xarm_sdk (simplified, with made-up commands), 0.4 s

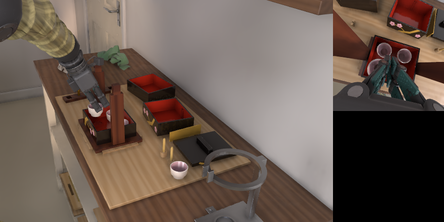R 579 50 976, 40 11 -91, 22 -98 -2, 4. Base. Camera 524 -967 1517, 23 84 -49, 97 -25 4
arm.set_servo_cartesian([579.2, 50.1, 975.5, -178.8, -24.7, 12.2])
arm.set_gripper_position(29)
base.move(0.0, 0.0, 0.0)

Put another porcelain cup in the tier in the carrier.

arm.set_servo_cartesian([579.7, 49.2, 944.8, -177.4, -26.1, 11.7])
arm.set_gripper_position(1)
